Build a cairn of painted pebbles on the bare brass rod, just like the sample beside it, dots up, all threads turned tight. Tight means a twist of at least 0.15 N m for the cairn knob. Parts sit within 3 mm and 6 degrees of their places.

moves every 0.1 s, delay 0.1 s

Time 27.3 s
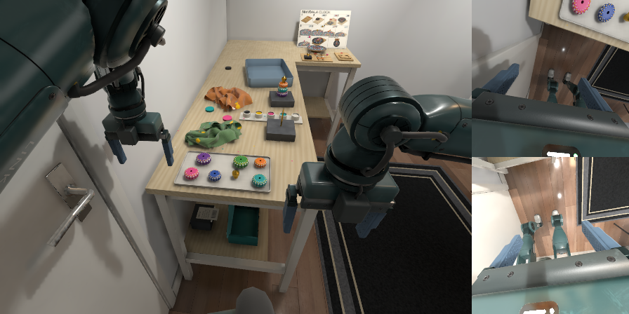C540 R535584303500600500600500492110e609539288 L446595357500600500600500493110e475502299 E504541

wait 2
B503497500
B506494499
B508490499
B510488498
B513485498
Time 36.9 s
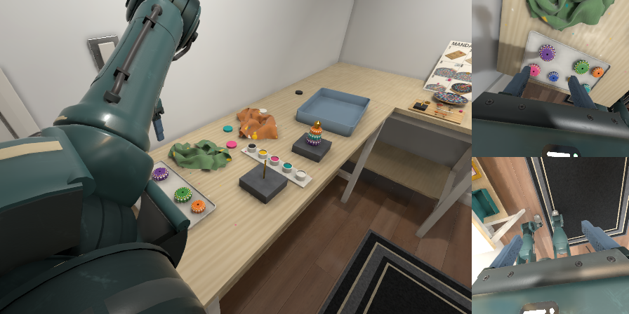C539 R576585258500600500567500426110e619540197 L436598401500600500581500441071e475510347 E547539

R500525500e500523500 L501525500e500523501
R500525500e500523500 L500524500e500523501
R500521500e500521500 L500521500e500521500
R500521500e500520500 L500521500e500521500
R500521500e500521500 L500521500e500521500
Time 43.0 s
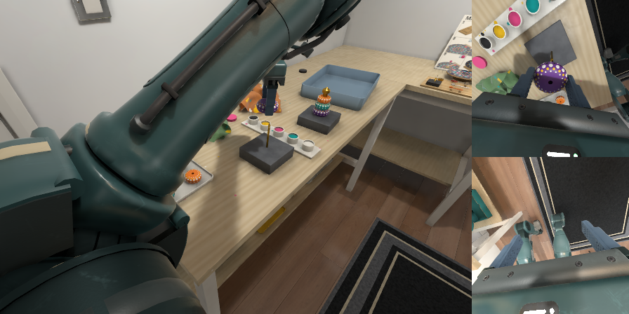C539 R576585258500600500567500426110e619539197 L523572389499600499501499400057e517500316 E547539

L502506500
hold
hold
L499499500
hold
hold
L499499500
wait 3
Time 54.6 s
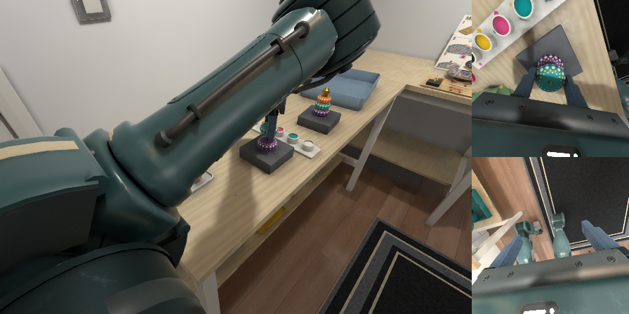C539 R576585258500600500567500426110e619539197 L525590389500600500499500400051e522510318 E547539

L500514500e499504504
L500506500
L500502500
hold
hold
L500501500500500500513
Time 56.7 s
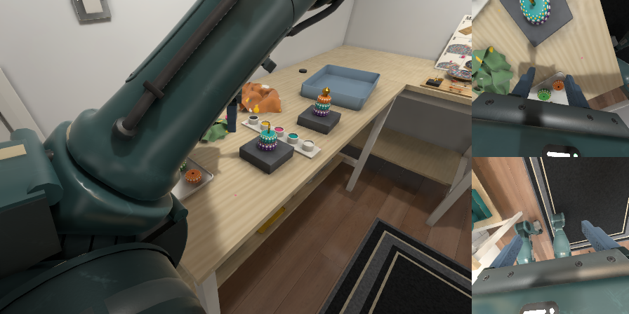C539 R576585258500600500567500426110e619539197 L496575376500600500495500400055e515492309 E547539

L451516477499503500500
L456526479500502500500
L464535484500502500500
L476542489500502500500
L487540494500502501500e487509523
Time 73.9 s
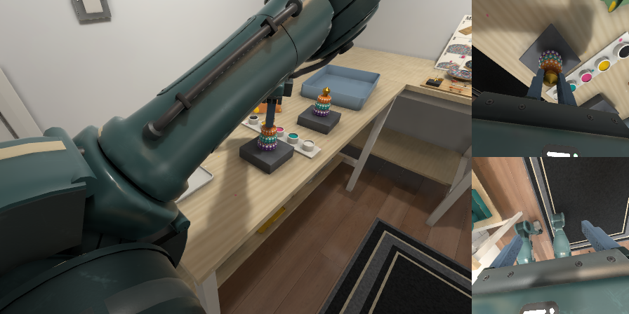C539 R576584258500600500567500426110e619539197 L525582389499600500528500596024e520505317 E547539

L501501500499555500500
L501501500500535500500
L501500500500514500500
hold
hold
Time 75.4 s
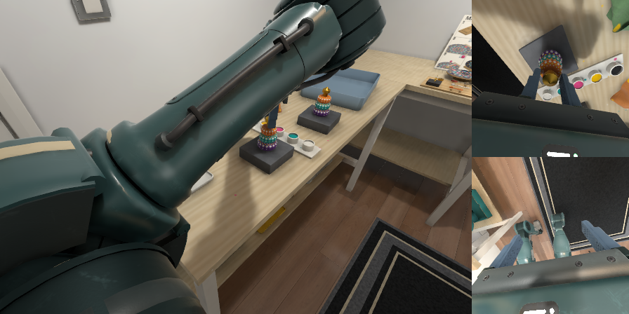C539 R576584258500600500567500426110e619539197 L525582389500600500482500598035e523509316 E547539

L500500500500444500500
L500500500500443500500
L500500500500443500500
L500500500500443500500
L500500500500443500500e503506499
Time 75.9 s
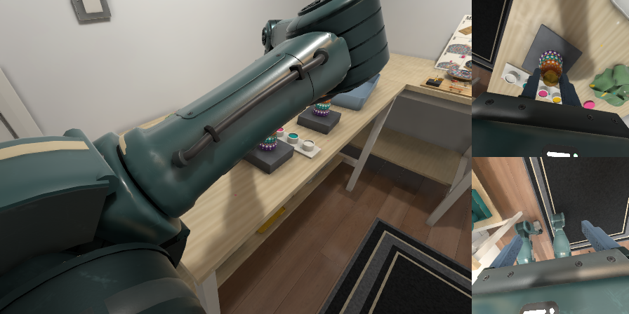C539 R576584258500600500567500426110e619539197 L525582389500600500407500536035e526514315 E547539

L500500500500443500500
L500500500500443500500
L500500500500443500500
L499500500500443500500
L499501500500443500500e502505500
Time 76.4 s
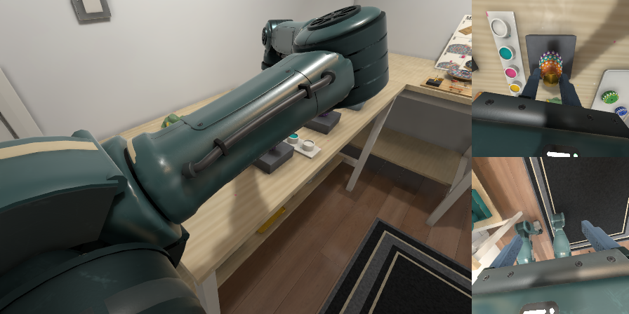C539 R576584258500600500567500426110e619539197 L525582389500600500421500439035e528518315 E547539

L500500500500443500500
L501500500500443500500
L500500500500443500500
L500500500500443500500
L499500500500443500500e501503500
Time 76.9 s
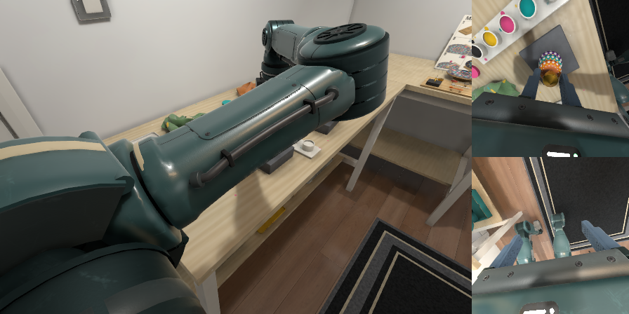C539 R576585258500600500567500426110e619539197 L525582389500600500511500401035e529522314 E547539

L500500500500447500465
L500500501500468500500
L500500500500494500500
L500500500500523500500
L500500500500544500500
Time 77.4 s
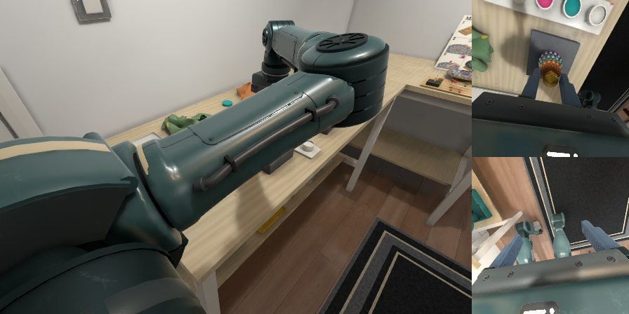C539 R576585258500600500567500426110e619539197 L525582389500600500570500429035e530523314 E547539

L500500500500554500500
L500500500500556500500
L500500500500556500500
L500500500500556500500e497491500
L500500501500557500500
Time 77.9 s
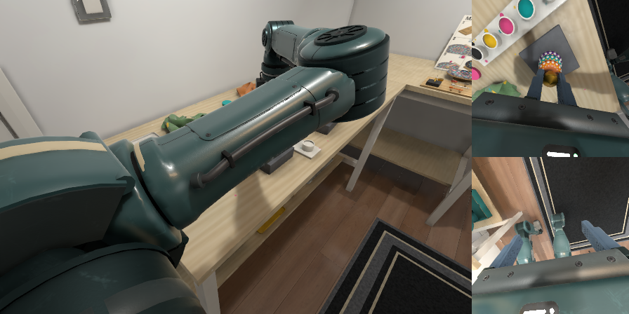C539 R576585258500600500567500426110e619539197 L525582389500600500488500401025e529521314 E547539

L500500501500556500500
L500500501500556500500
L500500501500557500500
L500500501500556500500
L500500501500556500500e496492501
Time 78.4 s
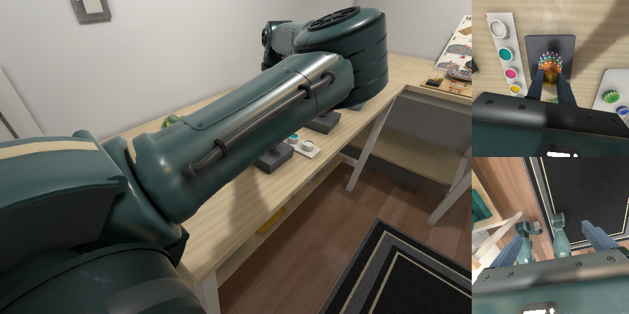C539 R576585258500600500567500426110e619539197 L525582389501600500409500458025e528518315 E547539

L500500501500557500500
L500500501500557500500
L501500501500556500500
L501500501500556500500e494490502
L501500501501556500500
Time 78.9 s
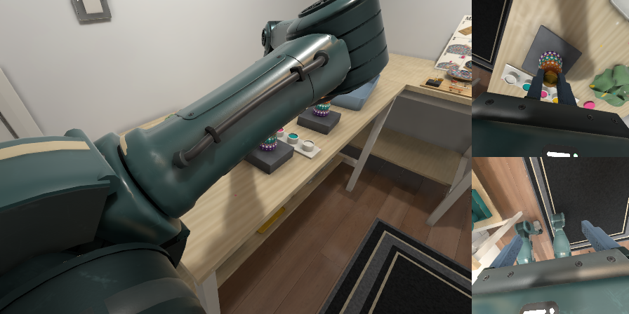C539 R576585258500600501567500426110e619539197 L525582389500600499416500554025e526514316 E547539

L501500501501556500500
L501500501500556500500
L501500501500557500500
L501500500500557500500
L502500500500556500500
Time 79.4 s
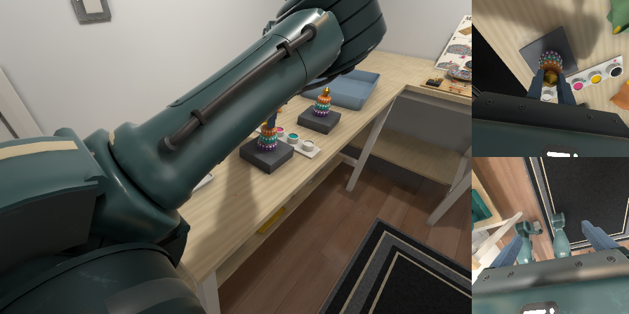C539 R576585258500600500567500426110e619539197 L525582389500600500501500600025e523509316 E547539

L502500500500556500500
L502500500500553499500
L502499500499534499500
hold
L502499500500502500500
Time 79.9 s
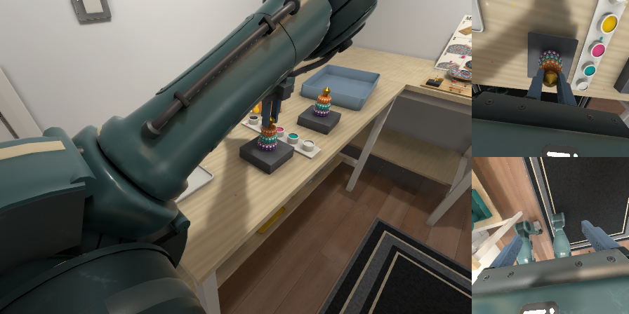C539 R576585258500600500567500426110e619539197 L525582389500600500579500562025e519505318 E547539

hold
L502499500500500500511
L501499500500498500500
L500500499500492500500
L500501500500473500500
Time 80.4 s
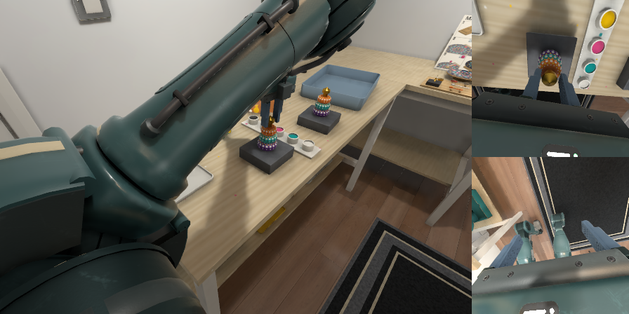C539 R576585258500600500567500426110e619539197 L525582389500600500579500561036e519505318 E547539

L500500500500455500500
L500500500500446500500e506507498
L500500500500444500500
L500500500500443500500
L500500500500444500500
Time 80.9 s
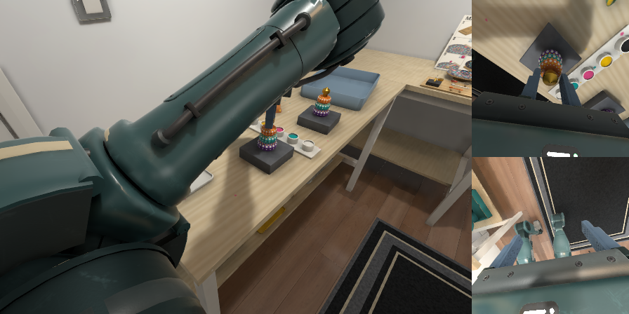C539 R576585258500600501567500426110e619539197 L525582389500600500517500599036e522508317 E547539

L500500500500443500500
L500501500500443500500
L500500500500444500500
L499500500500444500500e504507498
L499500500501443500500
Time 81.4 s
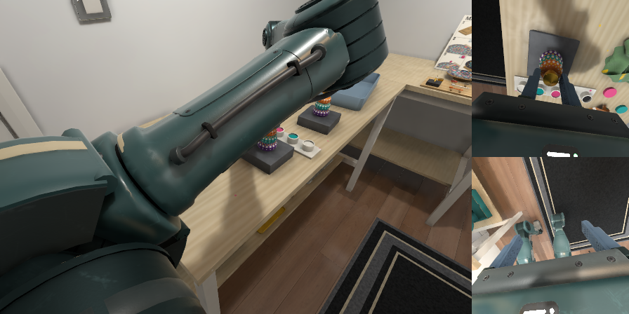C539 R576585258500600500567500426110e619539197 L525582389500600499425501566036e525513316 E547539

L500500500500443500500
L500500500500443500500
L500500500500444500500e502505500
L500500500500444500500
L500500500500443500500
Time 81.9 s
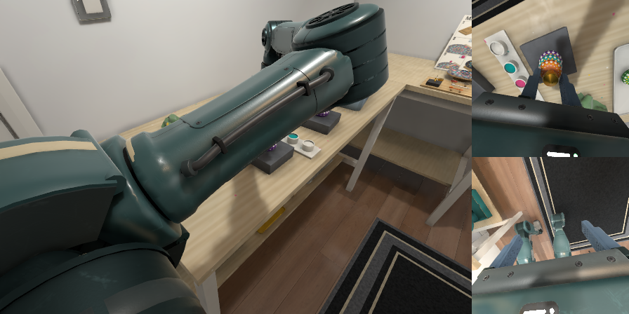C539 R576585258500600500567500426110e619539197 L525582389500600500404500471036e527517315 E547539

L500500500500443500500
L500500500500443500500
L500500500500443500500
L500501500500444500500e501503500
L500500500500444500500
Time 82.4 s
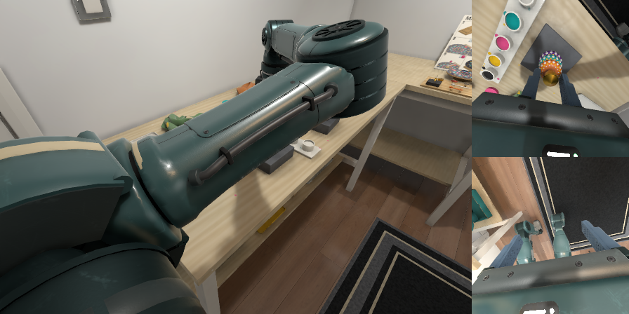C539 R576584258500600500567500426110e619539197 L525582389500600500475500403036e529521315 E547539

L500499500500443500500
L500500500500443500500
L500501500500447500464
L500500500500468500500
L500500500500495500500
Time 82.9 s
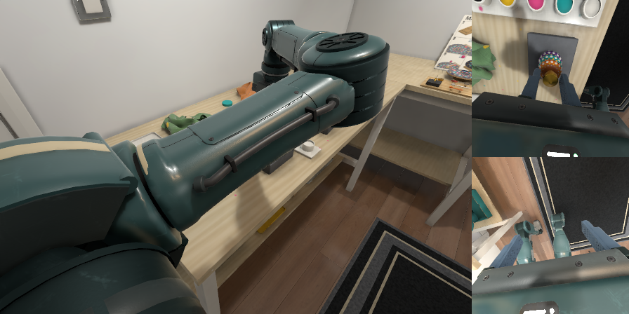C539 R576585258500600500567500426110e619539197 L525582389500600500568500426035e530524314 E547539

L500500500500524500500
L500500500500544500500
L500500500500554500500e498492500
L500500500500557500500
L500500500500557500500
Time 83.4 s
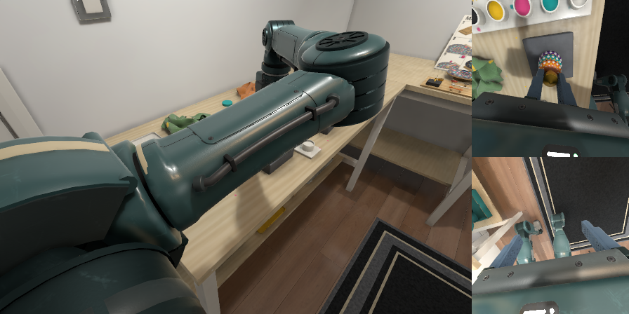C539 R576585258500600500567500426110e619539197 L525582389500600500531500405024e529522314 E547539

L500500500500556500500
L500500500500556500500
L500500501500556500500
L500500501500556500500e496492502
L500500501500556500500
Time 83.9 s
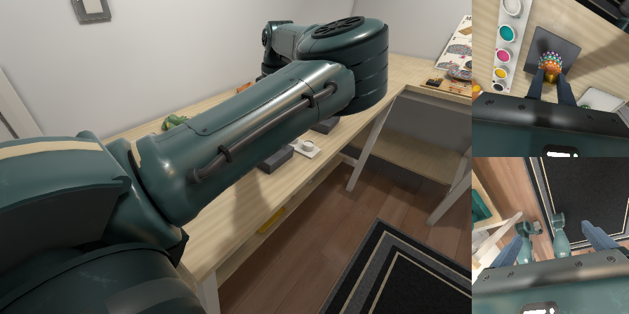C539 R576585258500600500567500426110e619539197 L525582389500600500435500424024e528520315 E547539

L500500501500557500500
L500500501500556500500
L500500501500556501500
L500500501500556501500
L501500501500557500500e495490502
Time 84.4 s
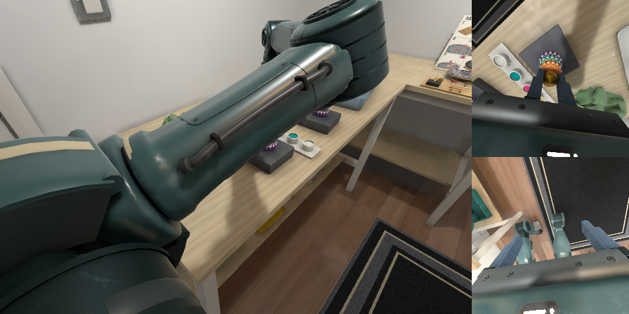C539 R576584258500600500567500426110e619539197 L525582389500600500401500514024e527516315 E547539

L501500501500557500500
L501500501500557500500
L501500501500557500500
L501500501500557500500
L501500500500556500500
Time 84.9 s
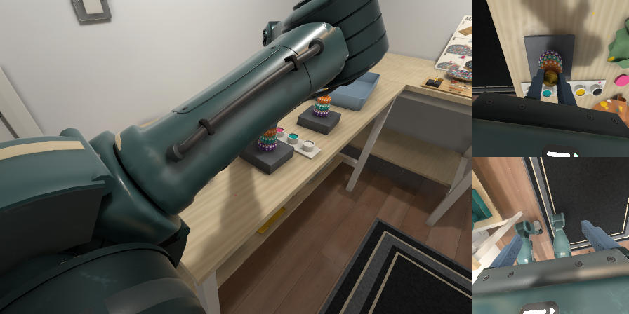C539 R576585258500600501567500426110e619539197 L525582389500600500460500592025e524512316 E547539

L501500500500556500500e491488503
L501500500500556500500
L501500500499556499500
L501500500499553499500
L501500500499535500500
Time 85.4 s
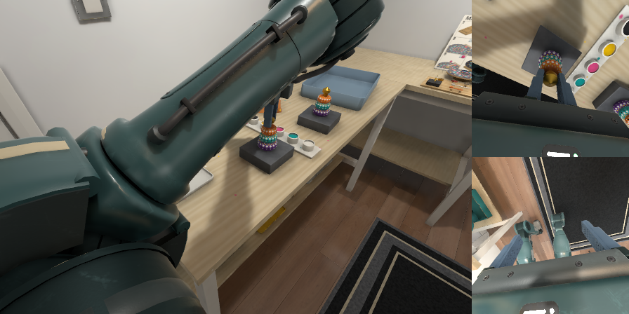C539 R576584258500600500567500426110e619539197 L525582389500600500556500583025e520506317 E547539

hold
L501500500500502500500
hold
hold
L501500500500498500511
L501500500500492500500
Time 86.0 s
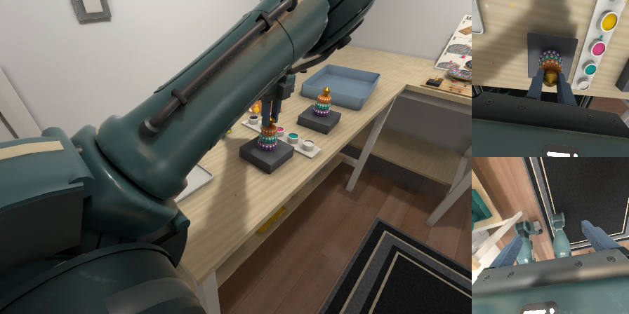C539 R576584258500600500567500426110e619539197 L525582389500600500578500562025e519504318 E547539

L500500500500474500500
L500500500500455500500
L500500500500445500500
L500500500500443500500
L500500500500444500500
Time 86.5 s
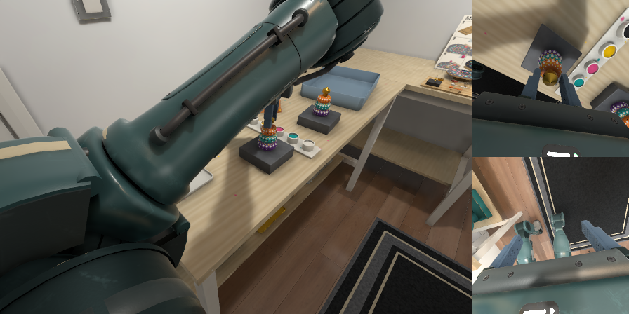C539 R576584258500600500567500426110e619539197 L525582389500600500534500594036e522507317 E547539

L500500500500444500500
L500500500500444500500
L500500500501443500500
L499500500501443500500e505506497
L499500500500443500500
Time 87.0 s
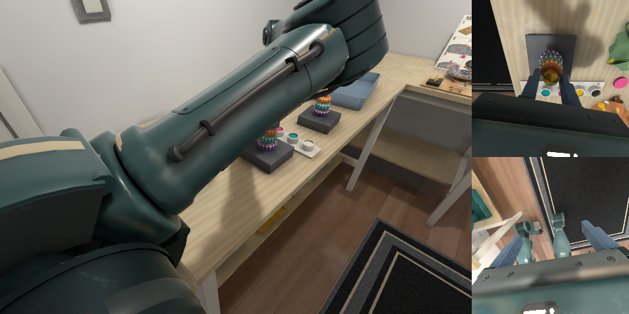C539 R576584258500600500567500426110e619539197 L525582389500600500438500579036e525513315 E547539

L500500500500443500500
L500501500500444500500
L500500500500444500500
L499500500500443500500
L500500500500443500500e502505500
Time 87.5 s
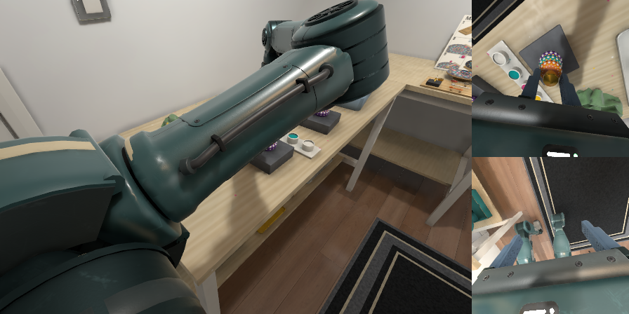C539 R576585258500600500567500426110e619539197 L525582389500600500401500489036e527517315 E547539

L500500500500444500500
L500500500500444500500
L500500500500444500500
L500500500500443500500
L500500500500444500500e501504500
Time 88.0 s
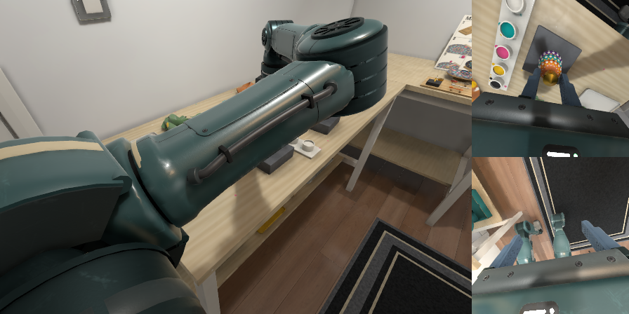C539 R576585258500600500567500426110e619539197 L525582389500600500457500410036e529520315 E547539

L500500500500444500500
L500500501500444500500
L500500500500444500500
L500500500500447500464
L500500500500468500500
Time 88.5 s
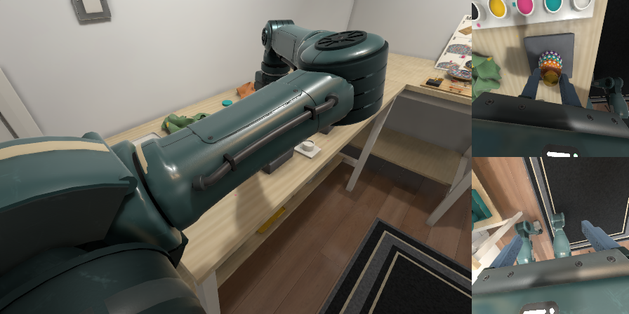C539 R576584258500600500567500426110e619539197 L525582389500600500553500415036e530523315 E547539

L500500500500494500500
L500500500500524500500e499495500
L500500500500545500500
L500500500500555500500
L500500500500556500500
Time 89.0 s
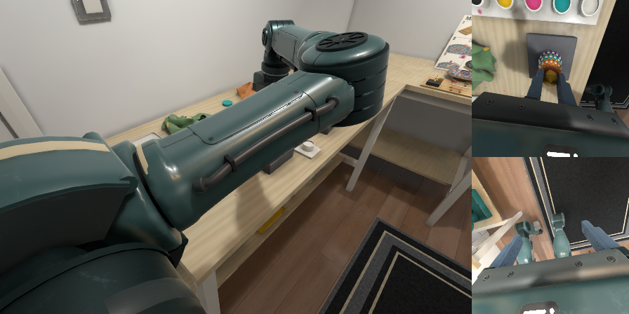C539 R576585258500600501567500426110e619539197 L525582389500600500550500413024e530523315 E547539

L500500500500556500500
L500500500500556500500
L500500500500556500500e497491501
L500500501500556500500
L500500501500557500500
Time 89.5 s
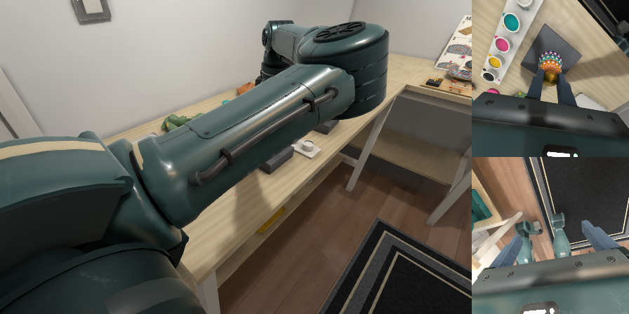C539 R576585258500600500567500426110e619539197 L525582389500600500444500417024e528519315 E547539

L500500501500557500500
L500500501500557500500
L500500501500557500500
L500500501500557500500
L500500501500557500500e495490501
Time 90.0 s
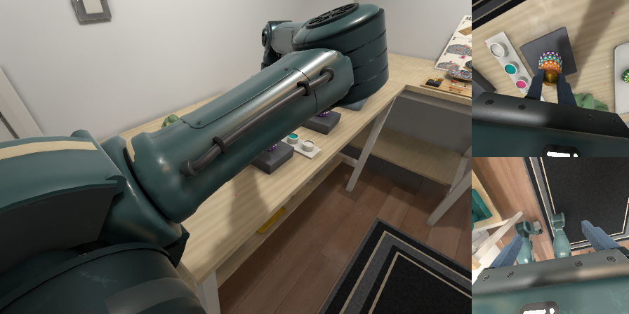C539 R576585258500600500567500426110e619539197 L525582389500600500400500493024e527517315 E547539

L501500501500556500500
L501500501500556500500
L501500501500557500500
L501500501500557500500
L501500500500557500500
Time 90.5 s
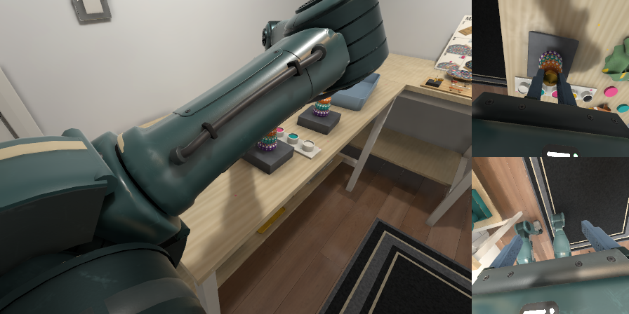C539 R576585258500600500567500426110e619539197 L525582389500600500442500581024e525513316 E547539

L501500500500557500500
L501500500500556500500e492488502
L501500500500556500500
L501500500500556499500
L501500500500553499500
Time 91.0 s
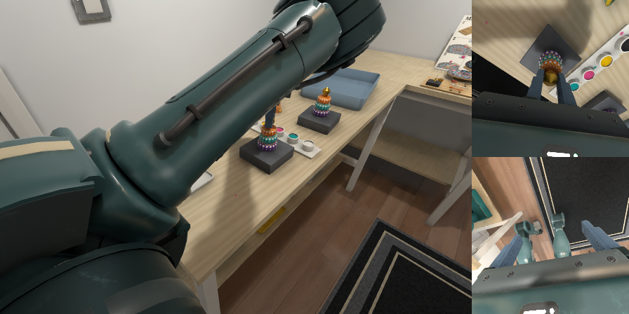C539 R576585258500600500567500426110e619539197 L525582389499600500538500592024e522507317 E547539

L501500500500535500500
hold
hold
hold
L501500500500497500512
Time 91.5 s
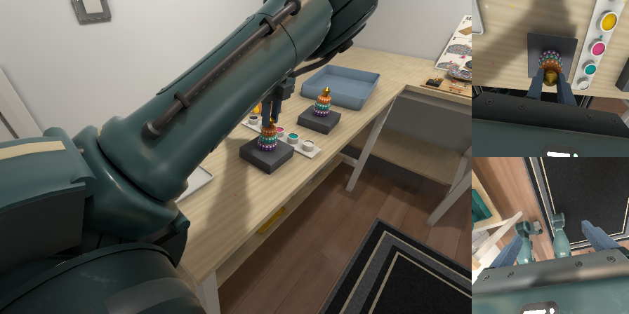C539 R576585258500600500567500426110e619539197 L525582389500600500579500562024e520505317 E547539

L501500500500492500500
L500500500499473500500
L500500500500454500500
L500500500500444500500
L500500500500443500500
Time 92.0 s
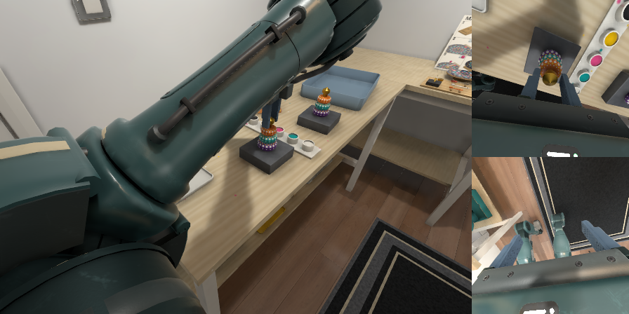C539 R576585258500600500567500426110e619539197 L525582389500600500552500585036e521507317 E547539

L499500500500443500500
L500500500501443500500
L500500500501442500500
L500500500500442500500e503506499
L499500500500442500500
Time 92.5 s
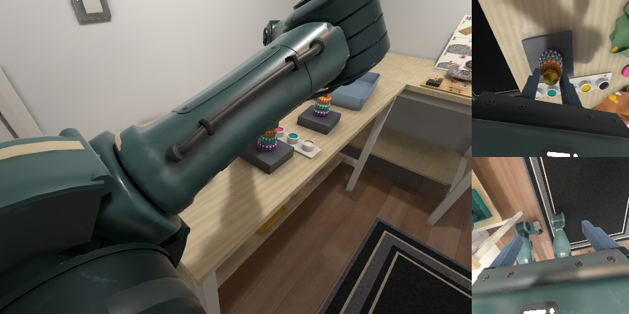C539 R576585258500600500567500426110e619539197 L525582389500600500454500589036e525512315 E547539

L500500500500443500500
L500501500500443500500
L500500500500443500500
L500500500501442500500
L500500500501442500500
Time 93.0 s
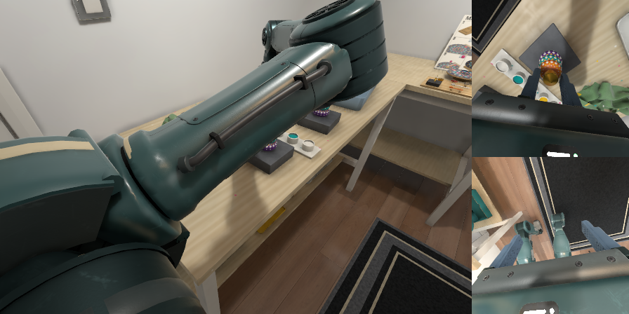C539 R576585258500600500567500426110e619539197 L525582389500600500400500506036e527516315 E547539

L500500500500442500500e502505500
L500500500500443500500
L500500500500443500500
L500500500500442500500
L500500500500442500500
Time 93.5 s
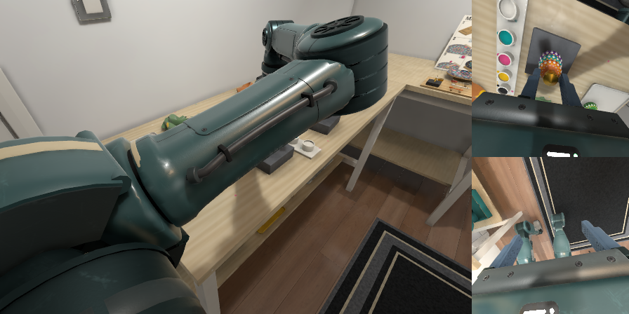C539 R576585258500600500567500426110e619539197 L525582389500600500444500417036e529520315 E547539

L500500500500442500500
L500500500500443500500e501504500
L500500500500443500500
L500500500501443500500
L500500500501443500500
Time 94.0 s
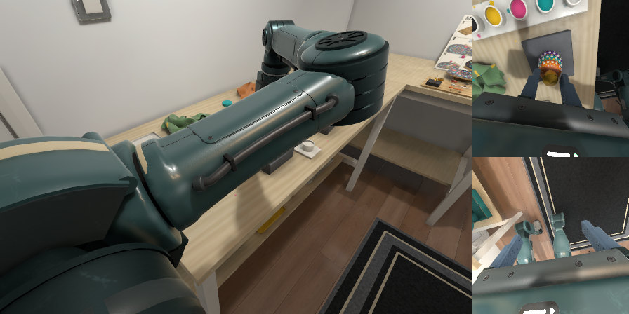C539 R576585258500600500567500426110e619539197 L525582389500600500542500409036e529523315 E547539

L500500500500442500500e500502500
L499500500500447499464
L499500501500467500500
L500500500500494500500
L500500500500523500500
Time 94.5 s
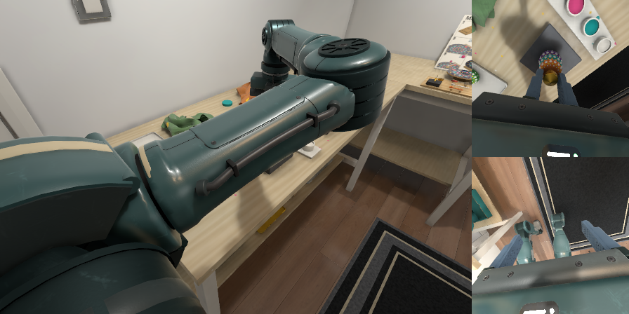C539 R576584258500600500567500426110e619539197 L525582389500600500597500476025e530525314 E547539

L500500500500545500500
L500500500500555500500
L500500500500557500500
L500500500500557500500
L500500500500557500500e498493501
